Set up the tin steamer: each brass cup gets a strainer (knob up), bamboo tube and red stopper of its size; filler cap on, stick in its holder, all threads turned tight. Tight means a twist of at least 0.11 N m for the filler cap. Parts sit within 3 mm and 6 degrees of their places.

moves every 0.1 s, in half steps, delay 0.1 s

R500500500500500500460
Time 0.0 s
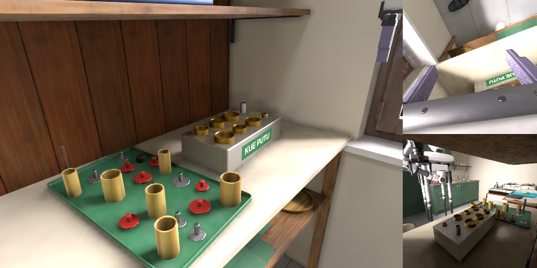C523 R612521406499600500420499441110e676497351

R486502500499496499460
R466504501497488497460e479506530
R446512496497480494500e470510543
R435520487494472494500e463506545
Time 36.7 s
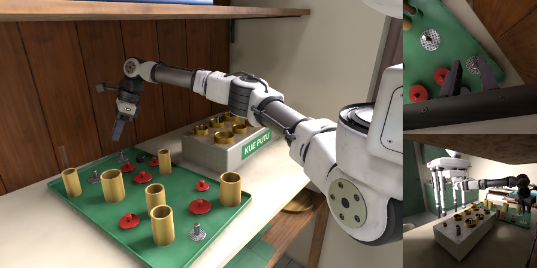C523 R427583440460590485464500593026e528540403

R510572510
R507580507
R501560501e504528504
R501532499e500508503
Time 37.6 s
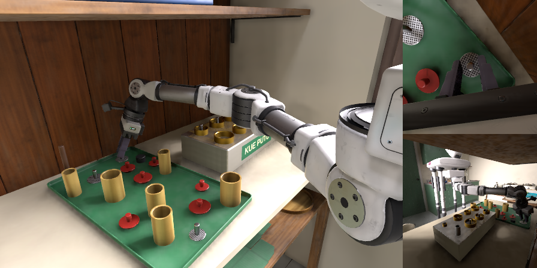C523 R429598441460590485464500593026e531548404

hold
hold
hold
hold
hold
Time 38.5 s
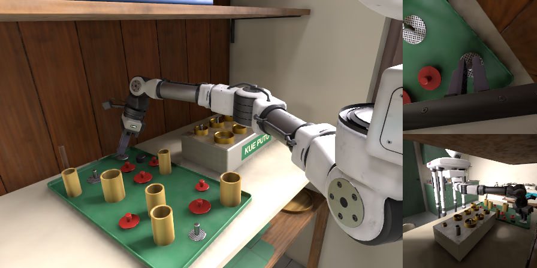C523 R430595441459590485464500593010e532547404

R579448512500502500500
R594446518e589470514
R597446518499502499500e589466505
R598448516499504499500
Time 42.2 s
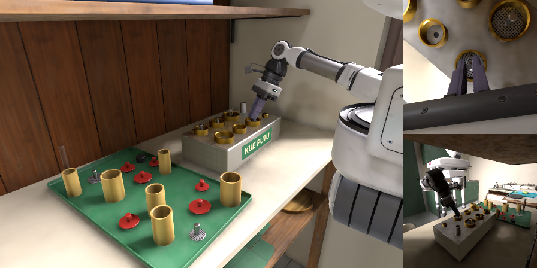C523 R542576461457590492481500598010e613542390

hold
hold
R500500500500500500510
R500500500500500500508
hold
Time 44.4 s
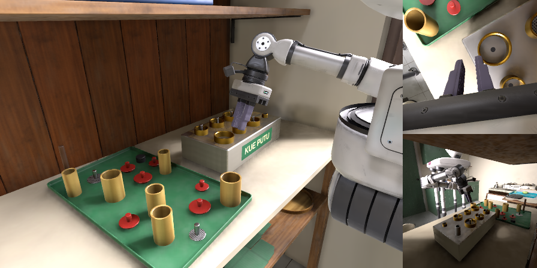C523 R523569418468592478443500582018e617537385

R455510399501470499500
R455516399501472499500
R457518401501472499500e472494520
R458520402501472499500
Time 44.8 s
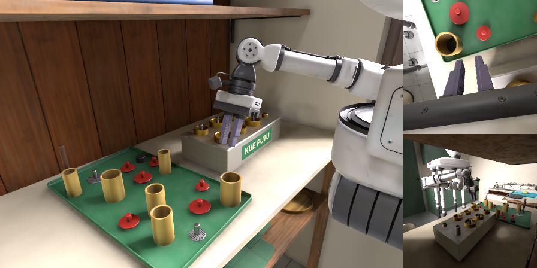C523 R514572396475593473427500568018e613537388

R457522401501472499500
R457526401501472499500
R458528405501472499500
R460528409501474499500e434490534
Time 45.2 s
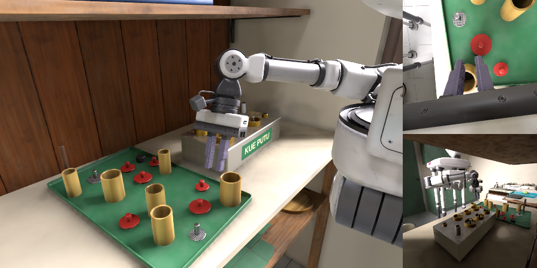C523 R504576374483594470414500551018e604536394

R461526416503476500500e430484530
R472520434501482501500
R481514454500488500500
R491506478500494500500
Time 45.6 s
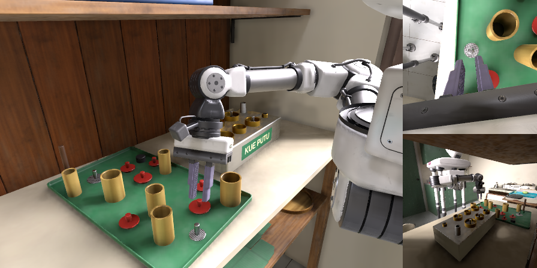C523 R497582356489595470406500535018e590533401

hold
R499500501
R499500501
R499500501500500500512
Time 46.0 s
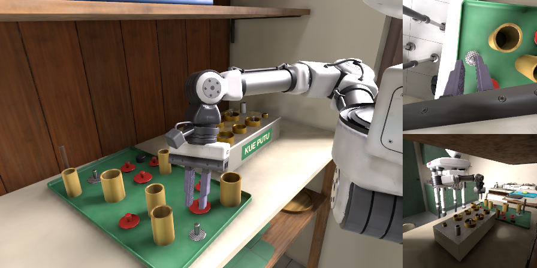C523 R495583353489595469405500533018e586533402

hold
R500500500
hold
R500506500
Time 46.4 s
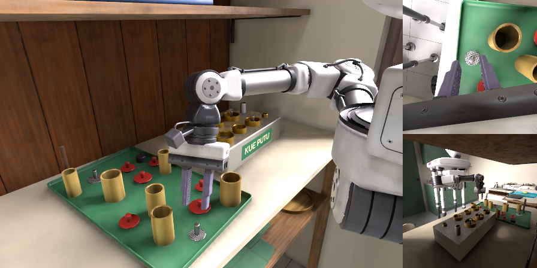C523 R495583353490595469405500533030e586533402

R500536500
R501566501
R501572501
R500558500
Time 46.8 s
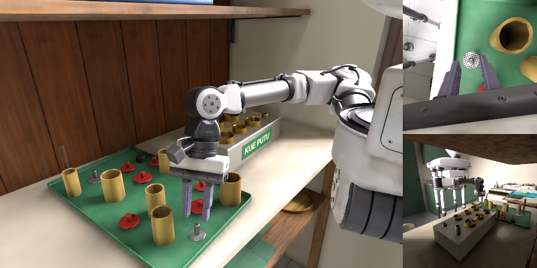C523 R495592353490595469405500533030e586536403

R500532500
R500510500
hold
hold
R500500500500500500470
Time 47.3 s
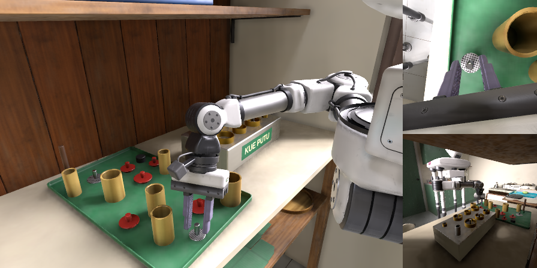C523 R495598353490595469405500533030e586540403

hold
hold
hold
hold
hold
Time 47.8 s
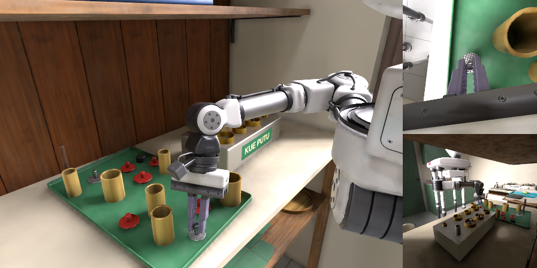C523 R495599353490595469405500533011e586540403

hold
hold
R502488504
R504470510
R512452525500502500500e525480488
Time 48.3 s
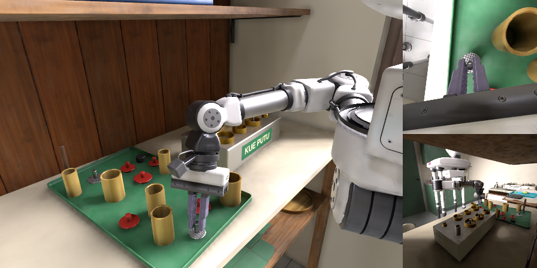C523 R496597354490595469405500532010e586540403

R517438546500508500500e543474481
R524434565499514499500
R529438574499520499500
R530446581500526500500
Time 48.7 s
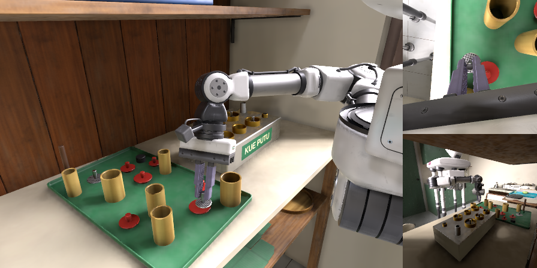C523 R500583365487595470408500540010e595535399

R533454587500528500500
R535464591500532500500
R535472594501534499500e543486469
R535478594501536499500e536482471
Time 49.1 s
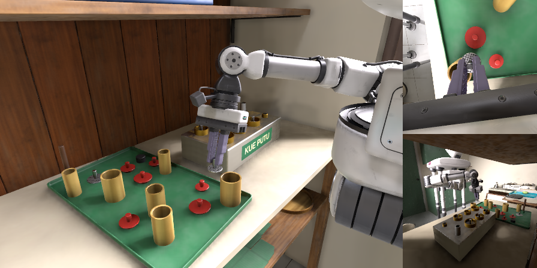C523 R507574384480594473420500559010e606534393

R535480591501536499500
R535482591500536500500
R533484593500536500500
R533484593503536500500
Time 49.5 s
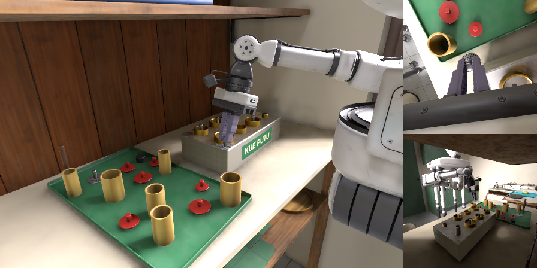C523 R515570405474594479439501579010e613532387

R535480594503536500500e508484488
R536480595500534500500e501482493
R538480597500534500500
R536484595501530499500
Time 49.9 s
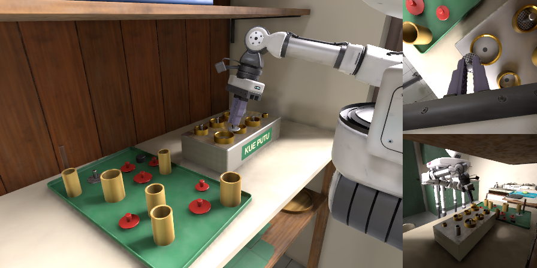C523 R523566426470594487461501592010e615529385

R533490590501526499500
R526502572503520500500
R518514548501514501500e496502504
R509516525
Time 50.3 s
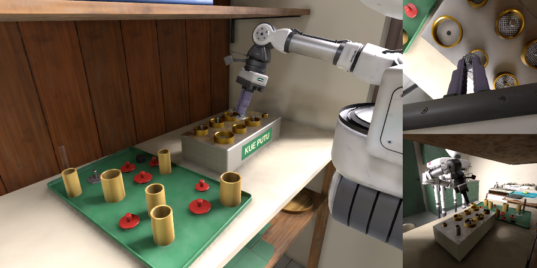C523 R529565443468595493479500598010e612529387

R503508508501502499500
hold
R500500500
hold
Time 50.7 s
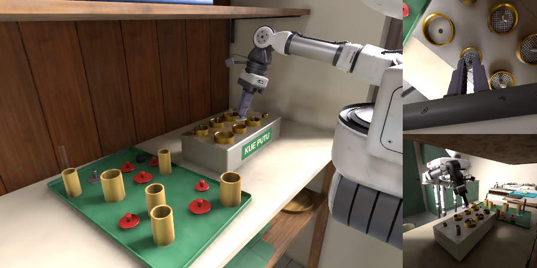C523 R530566445469595494481500598010e612529387

R497506500
R491516497
R489522497
R494522500
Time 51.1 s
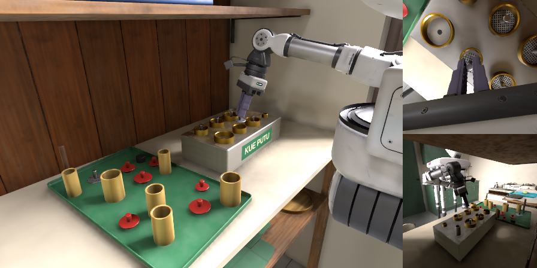C523 R529569445469595494481500598010e612530387

R499522499499500501500
R501524499
R500524500
R500524500
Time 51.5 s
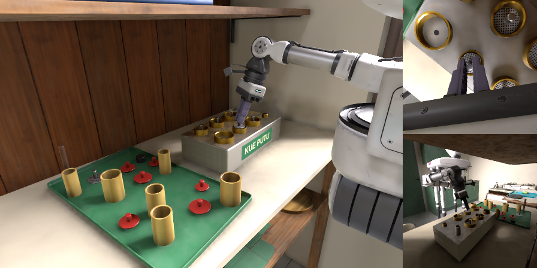C523 R529574445468595493481500598010e613533388

R500518500
hold
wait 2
R500500500500500500519
hold
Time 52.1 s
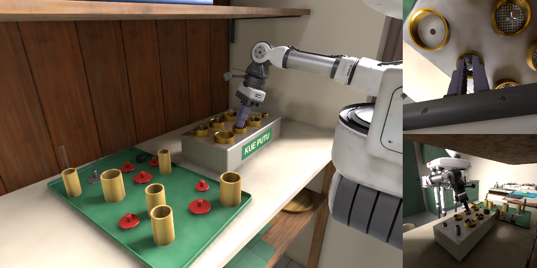C523 R529577445468595493481500598010e613535388

hold
hold
hold
hold
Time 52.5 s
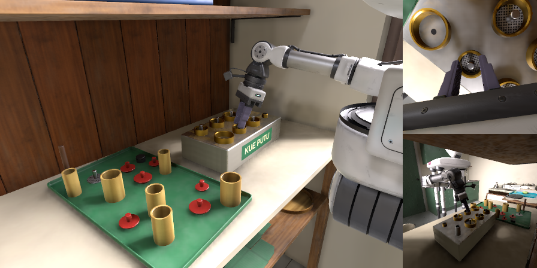C523 R529576445468594493481500598029e613535388

R499492501
R494472500e496482499
R479462493500498500500e485472505
R456466485
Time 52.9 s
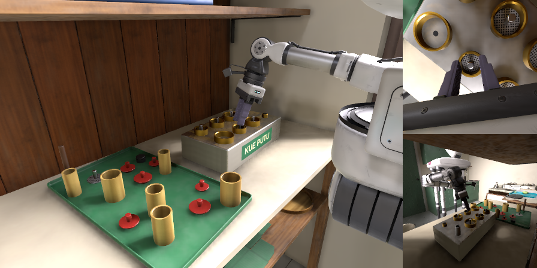C523 R528572445468594493481500598029e613533388

R429480479500494500500
R410492472500490500500
R399500470500488500500e440490534
R397504468500486500500e436490533
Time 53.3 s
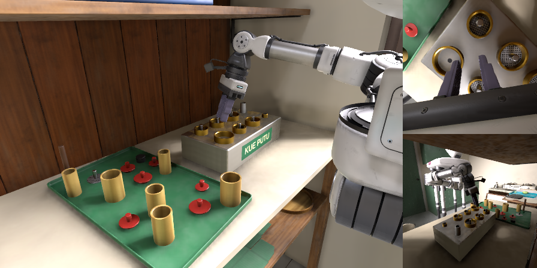C523 R511569440469595492475500597029e605530393

R397508468500486500500e430496533
R397510468501486501500e424502533
R397510468501484501500e423502529
R397510468500484500500e417502526
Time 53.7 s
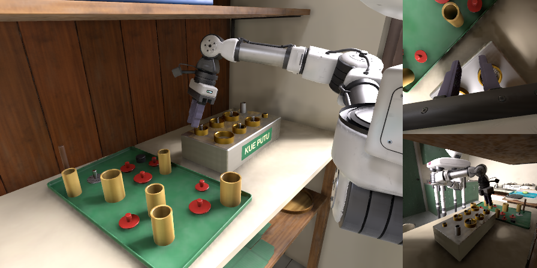C523 R489571433470595488464500593029e589528400

R397508468500484500500e414504523
R397508468500484500500e411504518
R397510468501484501500e410506513
R397510468501484501500e407508508
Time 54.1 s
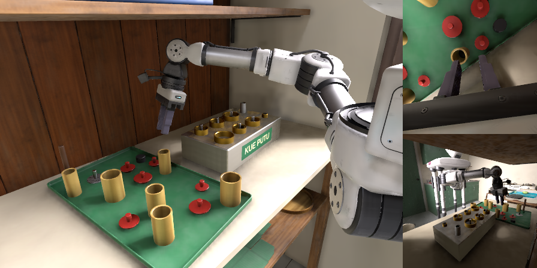C523 R466573426472595485453501588029e570529405

R397510468500484500500e404508502
R397510468500484500500e402508495
R399512470500484500500e399512490
R400514468500486503500e401514485
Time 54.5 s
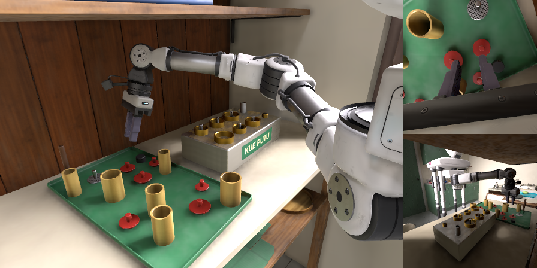C523 R444575419474595481443500582029e548531406

R402518470500488503500e401516480
R407520472500490500500e403516471
R425524478500492500500e422514472
R452530484501494501500
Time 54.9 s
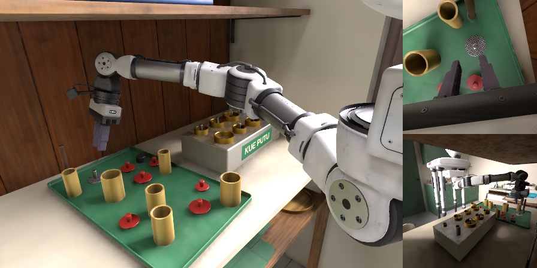C523 R423579412476595478435501576029e526534401

R476524493
hold
R500502500
hold
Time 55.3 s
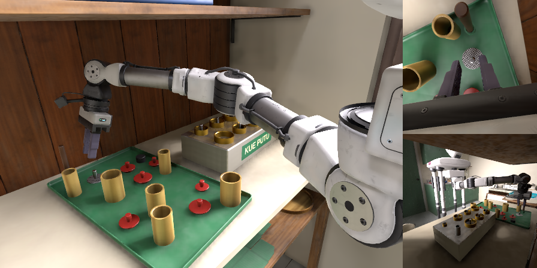C523 R418583411476595479434500575029e519536398

hold
hold
R500536500
R501574501
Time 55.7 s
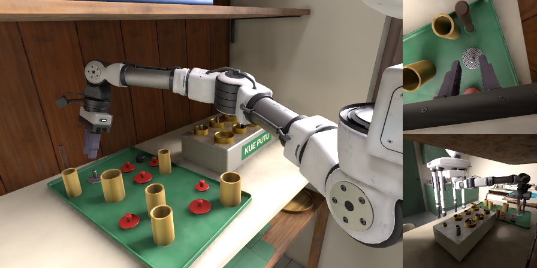C523 R419584411476595479434500575029e520537398

R501582501
R500562500e504524504
R500532500e501510501
R500510500
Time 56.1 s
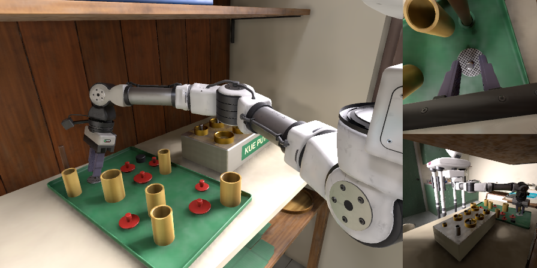C523 R419599411476595479434500575029e520544400

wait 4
R500500500500500500470
hold
hold
hold
